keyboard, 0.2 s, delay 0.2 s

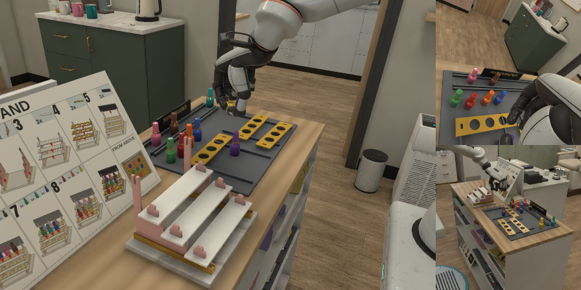R 41 342 784, -4 100 -2, -43 0 90, 7, tips 25 46 155, 25 87 156, 9 62 105, -14 57 94, -30 56 85. Base. Camera 509, 2 49 87, 100 -4 0

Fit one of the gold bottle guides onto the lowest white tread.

> d16 f16 w37 e7
